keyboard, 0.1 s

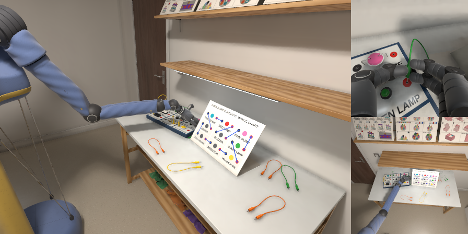R 186 635 1245, 74 64 20, 26 0 -97, 2, tips 0 -14 159, 15 9 161, -15 10 160. Base. Camera 691, 1 42 91, 100 -1 0

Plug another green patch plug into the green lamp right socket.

> a3 f1 s1 x2
